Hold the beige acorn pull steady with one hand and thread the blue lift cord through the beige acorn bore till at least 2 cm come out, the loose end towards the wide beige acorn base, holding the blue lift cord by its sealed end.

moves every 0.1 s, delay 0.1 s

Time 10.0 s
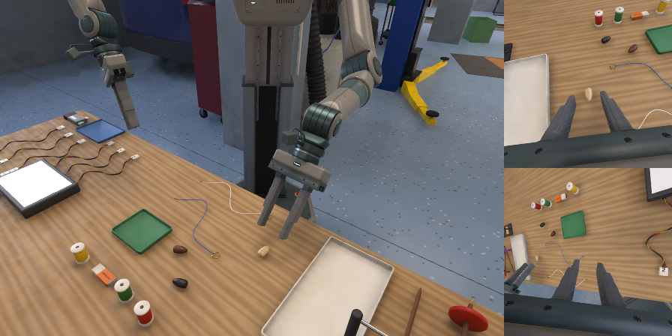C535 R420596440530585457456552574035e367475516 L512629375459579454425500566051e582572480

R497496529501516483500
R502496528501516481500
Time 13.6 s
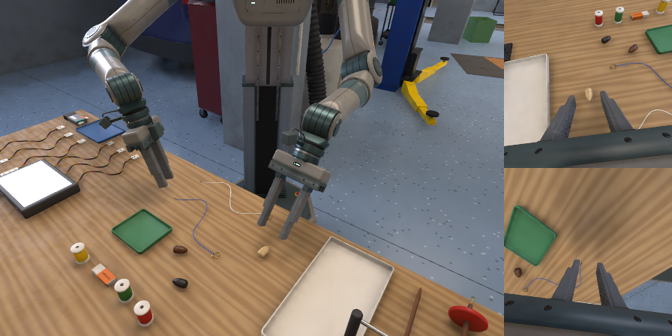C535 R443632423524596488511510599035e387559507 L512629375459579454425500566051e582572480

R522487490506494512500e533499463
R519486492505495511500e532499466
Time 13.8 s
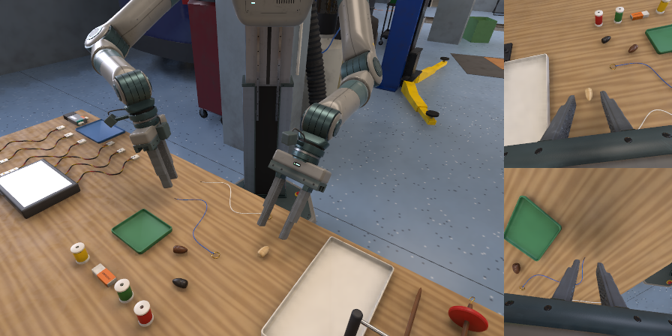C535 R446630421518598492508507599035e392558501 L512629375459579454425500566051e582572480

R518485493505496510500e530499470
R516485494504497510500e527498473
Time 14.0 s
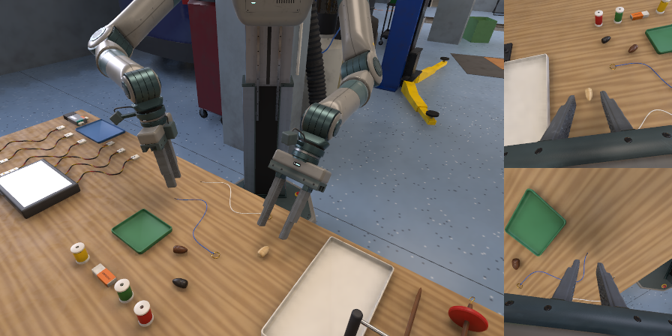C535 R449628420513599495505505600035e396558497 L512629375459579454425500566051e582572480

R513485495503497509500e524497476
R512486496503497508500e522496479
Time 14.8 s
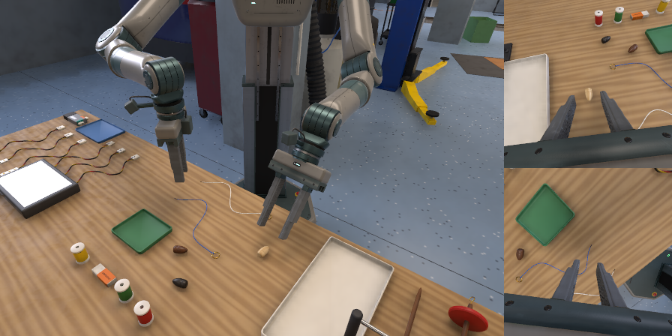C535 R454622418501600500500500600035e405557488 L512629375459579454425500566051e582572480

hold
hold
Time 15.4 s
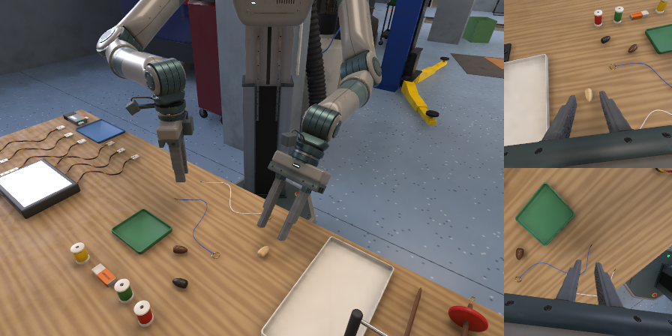C535 R455624418500600500500500600028e406557488 L511631374459579454426500567044e581572479

R500530501 L490520491
R500533502500500501496 L490520490500500500497
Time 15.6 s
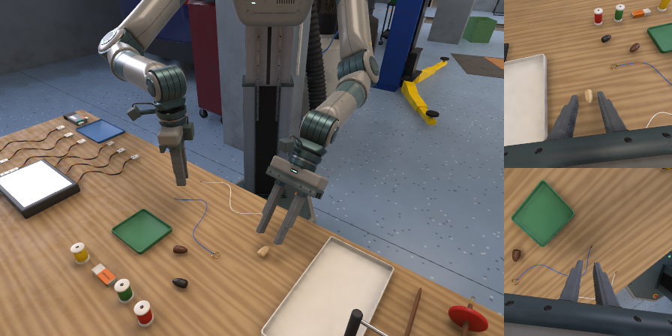C535 R454628418500600500500500600022e407559488 L509634372459579454426500567040e577571478

R500533502 L491517491
R500531502 L493513492
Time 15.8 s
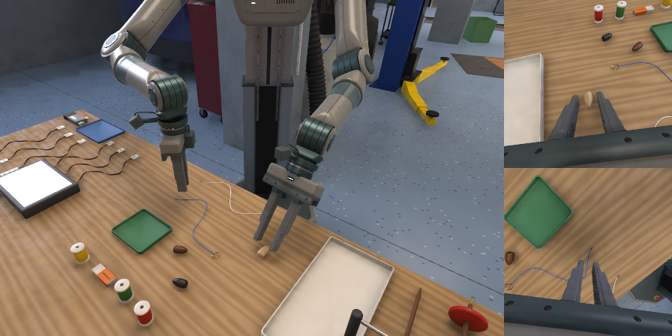C535 R454634418500600501500499600018e408561489 L508638370459579454426500567037e573568477

R501525501 L495509496
R501520502 L498505497499500500463
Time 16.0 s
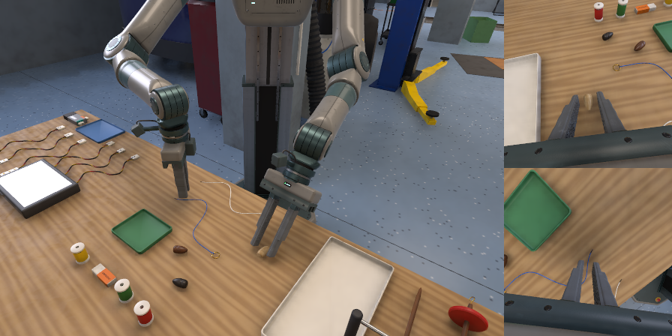C535 R454639418500600501500499600018e409563490 L506640369459579454426500567037e569566475

R501513501499501500500 L499503500
R501508501499501500497
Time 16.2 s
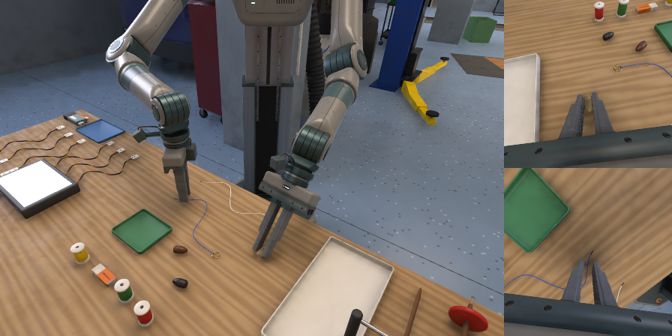C535 R454642418500600501500499600018e410564490 L506640368459579454426500567017e568565475

L501501502500500500500
R501502500500500500500
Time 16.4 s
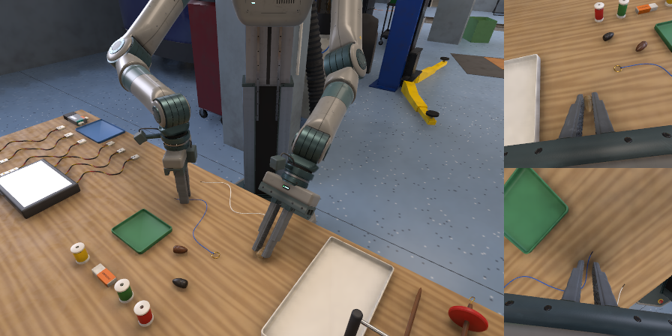C535 R454643418500600500501500600015e410564490 L506640368459578454426500567017e568565475

hold
R501500501500500500485
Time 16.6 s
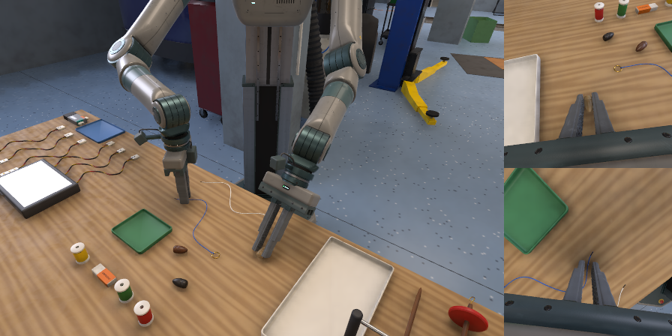C535 R454643418500600500501500600015e410564490 L506640368459578454426500567017e568565475

hold
hold
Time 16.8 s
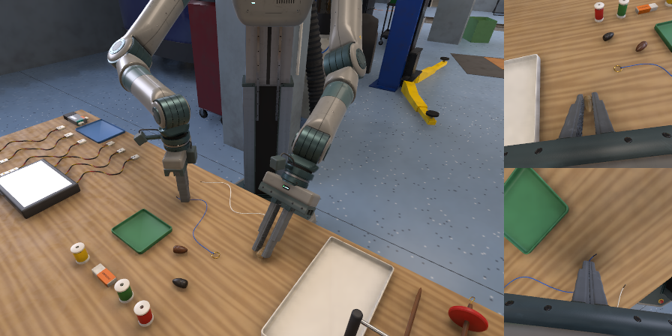C535 R454643418500600500501500600000e410564490 L506640368458578454426500567017e568565475

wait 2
L501497502
L500492503
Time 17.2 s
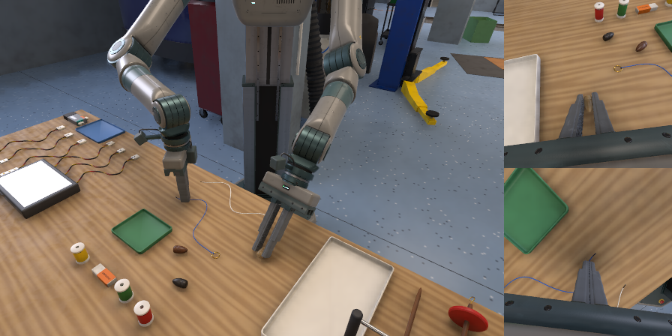C535 R454643418500600500501500600000e410564490 L506640368459578454426500567017e568565475

R501498501 L496482506502499503500
R501495501500499500500 L490473510503498506500
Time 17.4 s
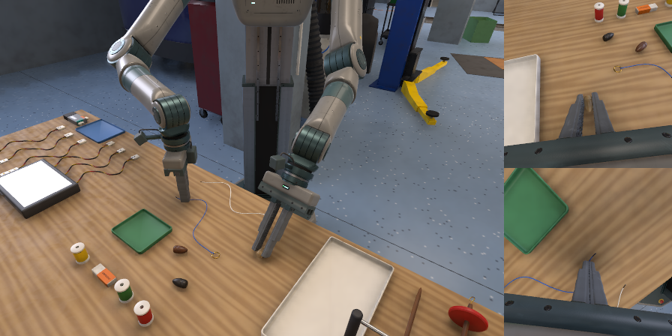C535 R454643418500600500501500600000e410564490 L505639368458579454426500567017e569566475

R501491501499497498500 L481469516506497510500
R502487502497494497500 L470471523508496514500
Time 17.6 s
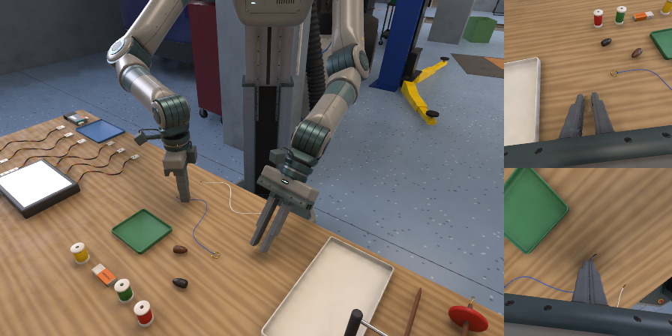C535 R454642418500600500500500600000e410564490 L503634370456578455425495565017e571567476

R503484501495490494500 L460478529510495518500
R505483502493486492500 L454486533512494520500e486514514
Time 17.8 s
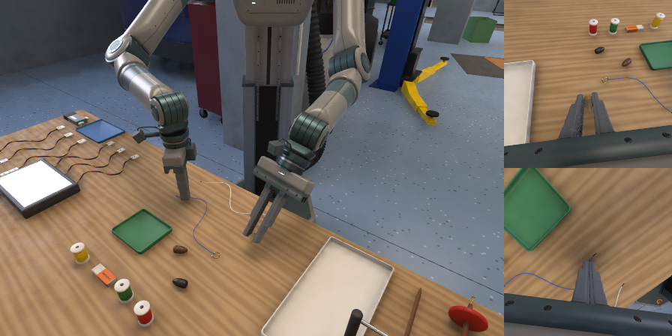C535 R455640418503600498495502600000e407563491 L497630374450576458424485563017e571569477

R506484501492483490500 L449494536513494521500
R508486502490482490500 L446497537514495521500
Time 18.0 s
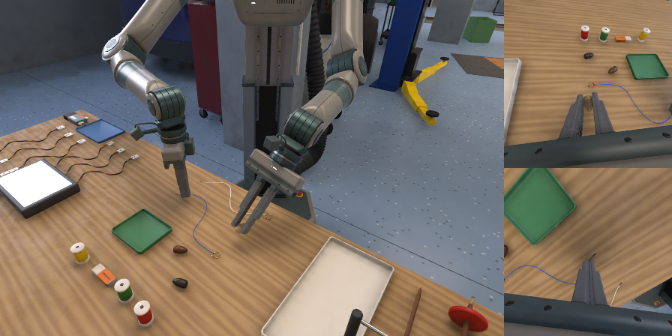C535 R455637418508599494487507599000e404563494 L489629379443573462424472559017e569572480

R509490502489481490500 L445501539515495521500
R511492503487481491500 L444502539515495521500
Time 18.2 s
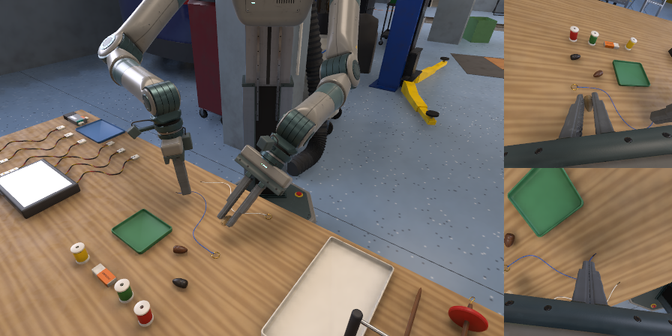C535 R457636418514598489477514596000e400563496 L480629385436569466427458554017e565574483

R511493503486482491500 L445503539515495520500
R512494503486482491500 L447504538515496518500
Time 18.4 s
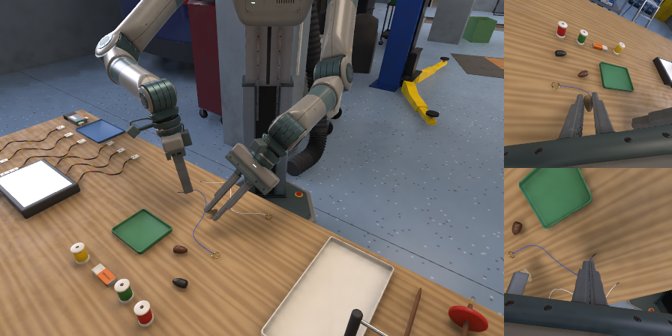C535 R458635418520597484468522592000e397563500 L471630391429564470431446548017e561577486

R511494503486482491500 L455505534513497515500
R511495503486481491500 L463505528510498512500
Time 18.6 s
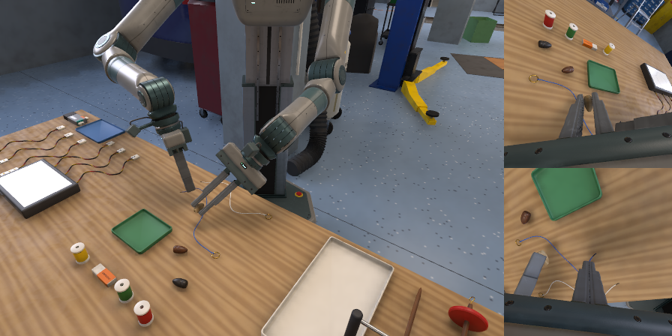C535 R460634419527594479461531587000e394563503 L463631397424560473435436541017e557578488

R511495503486482491500 L475504521507499508500
R512495503485482491500 L485503514504499505500
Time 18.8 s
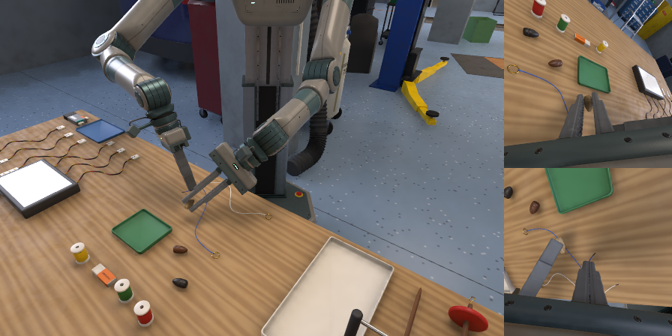C535 R462633419534591475454539580000e392564506 L458632401422557475438431538017e554579490

R511495503485482492500
R511495503485482492500
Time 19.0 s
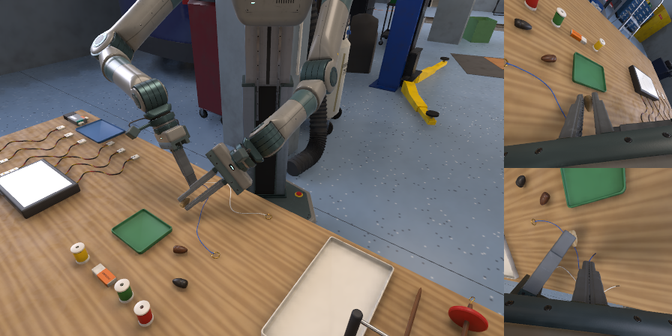C535 R463633419541587472448547571000e390564509 L456632402421556476439429537017e553579491

R509496502485482492500
R508497500485482492500
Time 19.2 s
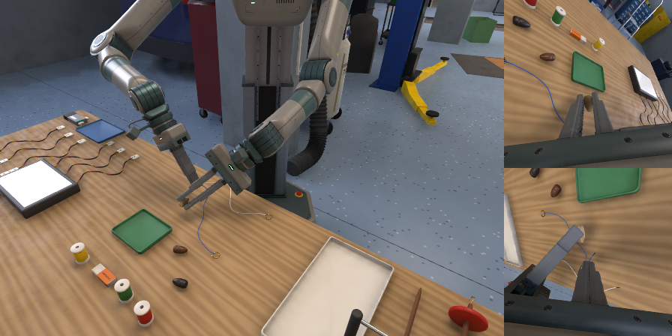C535 R465632420547583469443555561000e388565512 L456632402421556476439429536017e553579491

R505498497485484493500
R502499495485487494500
